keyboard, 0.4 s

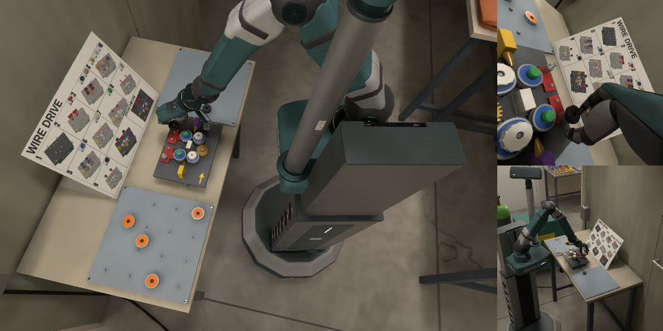R -199 870 524, -5 96 28, -98 0 -19, 20, tips 15 22 125, 15 70 125, 7 44 74. Base. Camera 1827, 4 92 39, 100 -5 0

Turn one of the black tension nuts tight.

> a2 s1 index 0 3 1
